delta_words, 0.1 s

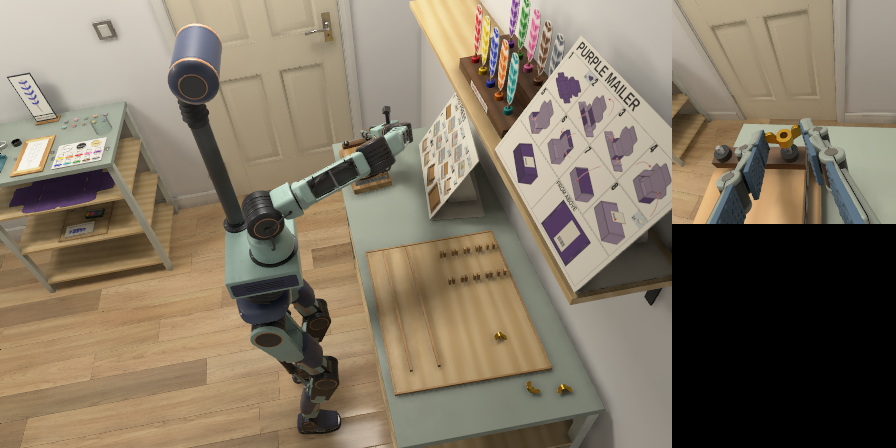R -23 1274 1647, -42 50 76, 88 0 48, 37. Base. Camera 1399, -9 73 67, 99 12 0

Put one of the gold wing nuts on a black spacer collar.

R down 5 near 2 cw 1 close 13
